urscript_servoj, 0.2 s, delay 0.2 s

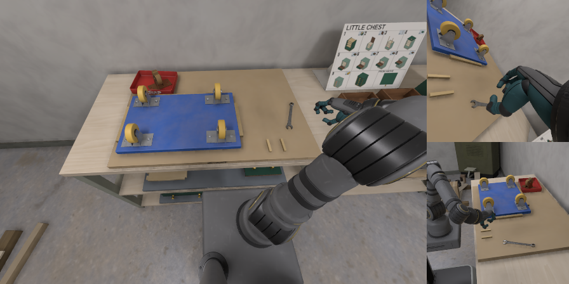R joints 47 11 -18 102 58 86 -115, 357 -235 175, 26 19 -95, 77 56 32, 11, tips 15 23 91, 15 56 92, 6 36 62. Torso joints 414. Base. Camera 8 154 593, 54 -3 -84, -5 -100 0
servoj([0.8125, 0.1958, -0.3113, 1.7728, 1.0057, 1.5079, -2.0023])
rq_move(222)
set_thumb([0.015, 0.023, 0.091])
set_index([0.015, 0.056, 0.092])
set_middle([0.006, 0.036, 0.062])
set_torso([0.414])
set_base([0.000, 0.000, 0.0000])

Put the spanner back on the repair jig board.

halt
